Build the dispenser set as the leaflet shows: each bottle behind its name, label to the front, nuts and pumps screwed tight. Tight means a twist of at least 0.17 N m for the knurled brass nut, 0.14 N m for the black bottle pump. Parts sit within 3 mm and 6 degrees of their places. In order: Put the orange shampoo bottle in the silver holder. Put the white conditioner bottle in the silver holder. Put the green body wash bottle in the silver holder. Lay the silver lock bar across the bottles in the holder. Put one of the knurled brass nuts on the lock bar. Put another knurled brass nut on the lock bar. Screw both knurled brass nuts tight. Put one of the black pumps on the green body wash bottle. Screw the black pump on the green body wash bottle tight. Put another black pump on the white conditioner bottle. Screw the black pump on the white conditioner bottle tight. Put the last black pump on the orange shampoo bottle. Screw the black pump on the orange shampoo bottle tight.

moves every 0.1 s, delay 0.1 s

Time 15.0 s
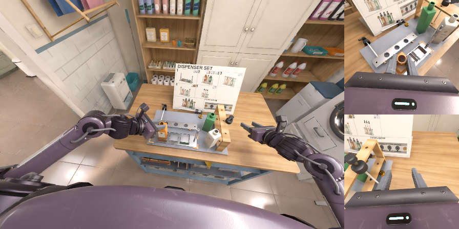C552 R597627332492554583600500509050e605601199 L487620326561564547561501421028e382593255

hold
L499500499
L499499499
L499494499
L500489499
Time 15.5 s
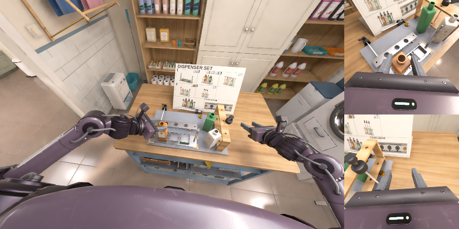C552 R597627332492554583600500509050e605601199 L487620326561564547561501421046e382593255

L505483498500501500500
L513479497500503500503
L526485494500505500500
L539494492500508500500
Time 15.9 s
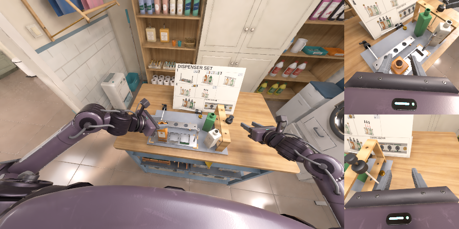C552 R597627332492554583600500509050e605601199 L490613326562564546559501419046e385593261

L547499491500509500500
L550501490500510500500e545522531
L551502490500511500500
L552503489499511500500
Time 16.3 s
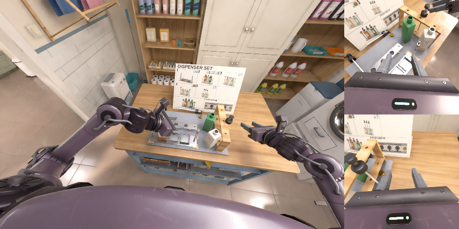C552 R597627332492555583600500509050e605601199 L510612322567564537548501412049e401603276

L551503489499510500500
L549502490500510500500
R499499499 L547502491500510499500
L544502491500509499500e537503510
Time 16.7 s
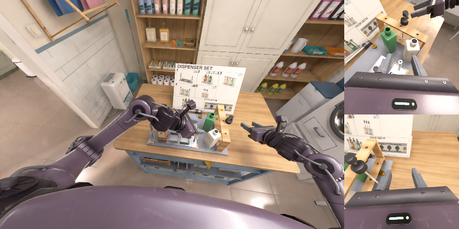C552 R597627332492555583600500509050e605601199 L533614318572565525533500405049e420606287

L531501493500506499500e528502506
L518500495500504500500e517500504
L507500498e508500502
hold
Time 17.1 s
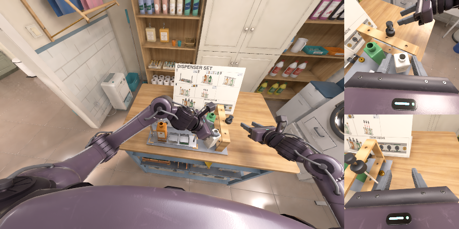C552 R596627332492554583600500509050e604601199 L548615315574565517522500403049e432607290

hold
hold
L500502500
L502506500
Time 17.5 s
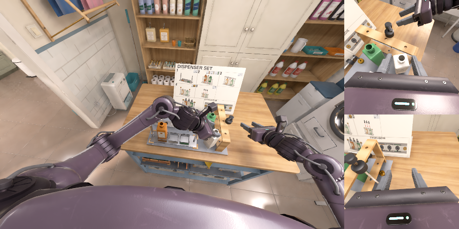C552 R597627332492554583600500509050e604601199 L549615315575565517522500402049e433607290

L504510500500500499500
L505513500
L503511500
L502507500
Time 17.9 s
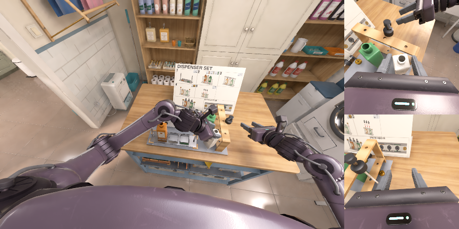C552 R597627332492554583600500509050e604601199 L551619316575564517522500402049e433609288

hold
hold
hold
L499499499500500500460
L499499499500500500460
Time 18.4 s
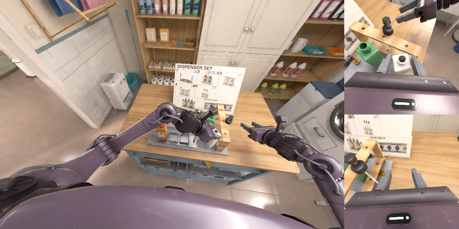C552 R597627332492554583600500509050e604601199 L552621316575564517522500402049e433609288

L499499499500500500460
hold
L498499499500500500460
L498499499500500500471
hold
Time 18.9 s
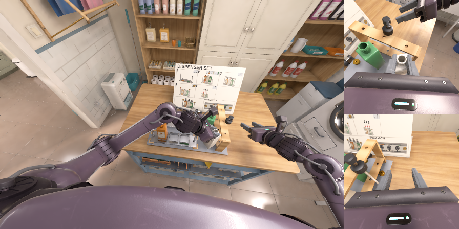C552 R597627332492554583600500509050e604601199 L552621316575564517522500402023e433609288

hold
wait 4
L499492499
L499483499
L499471499
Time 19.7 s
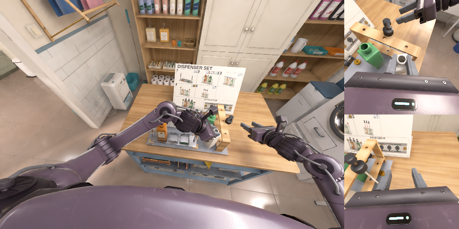C552 R597627332492554583600500509050e604601199 L552619316575564517522500402022e433609289

L500459499
L500453499e512470530
L498451499e503455537
L493453501500498500500e494448536
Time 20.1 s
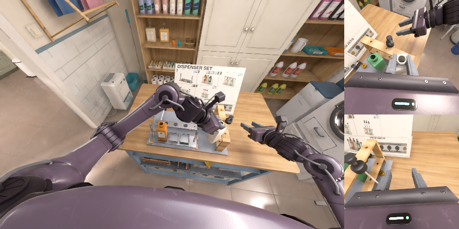C552 R597627332492554583600500509050e604601199 L552601316575564517522500402022e438600298

L487457502500495500500e488447529
L474466503500489500500e476450520
L460475505500484500500e465453511
L450484507500481499500e456455502
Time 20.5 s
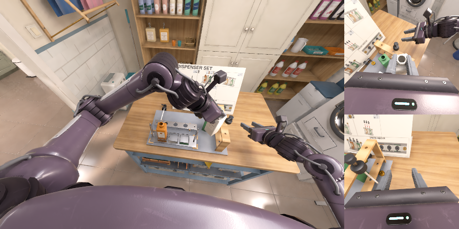C552 R596627332492554583600500509050e604601199 L543585317572564526534500406022e432577310

L447492508500479500500e456455497
L448501508500478500500e463459491
L452511508500477500500e469464490
L460526506500477500500e483470493
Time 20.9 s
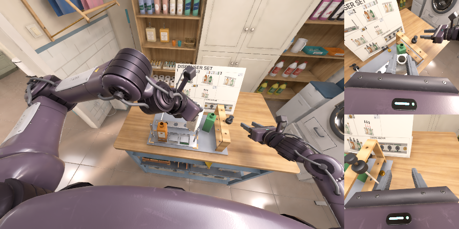C552 R597627332492554583600500509050e605601199 L521583321560564548563500422022e413557309

L467538505500477500500e499475500
L472544504499478500500e514478506
L474545503499479500500e528479511
L479538502500483501500e531480510
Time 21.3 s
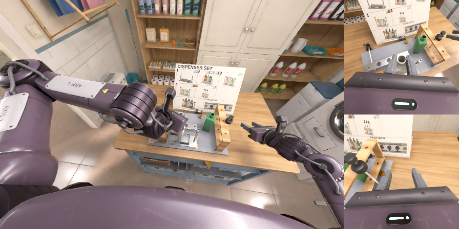C552 R597627332492555583600500509050e605600199 L507600324540564565585499448022e411545308

L485528501500488501500e529483508
L491517499e519488504
L496507499500498500500e508493501
Le502497500
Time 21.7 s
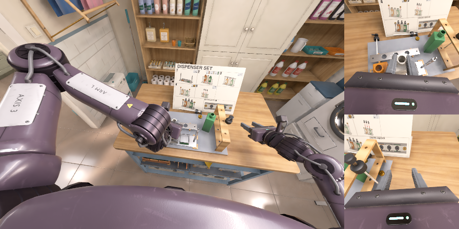C552 R597627332492554583600500509050e604600199 L501611325530564571592500461022e422538312

hold
L499500498
hold
hold
